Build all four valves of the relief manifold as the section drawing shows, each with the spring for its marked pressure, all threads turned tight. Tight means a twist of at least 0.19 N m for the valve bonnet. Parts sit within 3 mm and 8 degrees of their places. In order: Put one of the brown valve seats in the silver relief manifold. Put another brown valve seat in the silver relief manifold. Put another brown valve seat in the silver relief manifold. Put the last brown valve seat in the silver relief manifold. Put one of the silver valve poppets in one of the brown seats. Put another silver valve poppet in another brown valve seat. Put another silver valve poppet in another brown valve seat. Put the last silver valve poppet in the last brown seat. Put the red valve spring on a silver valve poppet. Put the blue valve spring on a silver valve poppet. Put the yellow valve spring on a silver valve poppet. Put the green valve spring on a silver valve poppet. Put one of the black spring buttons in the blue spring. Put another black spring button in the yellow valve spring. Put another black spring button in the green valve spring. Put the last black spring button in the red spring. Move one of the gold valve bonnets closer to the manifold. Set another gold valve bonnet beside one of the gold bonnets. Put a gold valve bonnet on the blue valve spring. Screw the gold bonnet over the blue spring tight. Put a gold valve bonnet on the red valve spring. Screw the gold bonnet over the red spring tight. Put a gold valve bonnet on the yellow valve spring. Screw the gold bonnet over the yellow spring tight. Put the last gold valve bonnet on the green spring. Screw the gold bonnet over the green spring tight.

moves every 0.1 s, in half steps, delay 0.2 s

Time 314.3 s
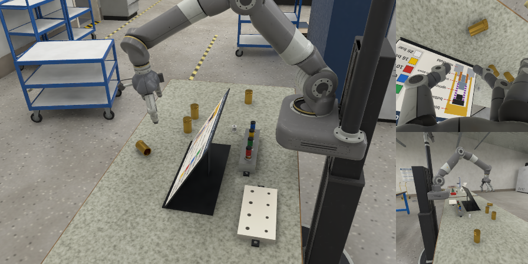C533 R453662541515599501488500599051t500462676i530624657m500536678r470625657e533552525

R478534517500534493500
R478532517499534495500
R480532518499536495500
R480532518497536494500
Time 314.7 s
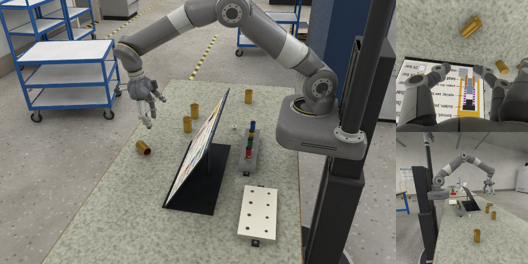C533 R448670544520598497516500599051t500462676i530624657m500536678r470625657e524562527

R478534517497536494500
R478536517497536494500
R480536518496534495500
R479536520496534495500
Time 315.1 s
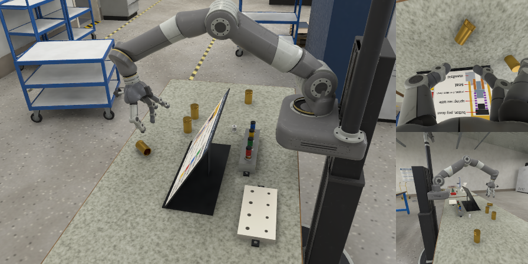C533 R444676547523597490540500592051t500462676i530624657m500536678r470625657e516572530

R476538521494536494500
R476542521494536494500
R475544522494534494500
R475544522491530495500
